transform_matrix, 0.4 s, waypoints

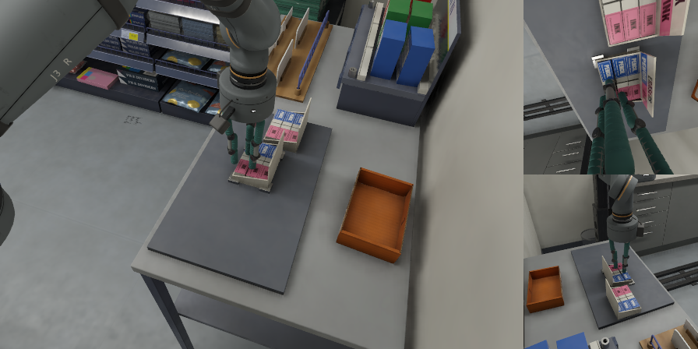R 602 -223 904, -3 2 -100, 50 -86 -3, 31. Camera 122 -396 1483, 60 17 -78, 31 -95 4
matrix: 0.865 0.501 -0.029 0.602 0.502 -0.865 0.015 -0.223 -0.017 -0.028 -0.999 0.904; gripper: 0.031

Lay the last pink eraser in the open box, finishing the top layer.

matrix: 0.865 0.501 -0.029 0.602 0.502 -0.865 0.015 -0.223 -0.017 -0.027 -0.999 0.906; gripper: 0.044
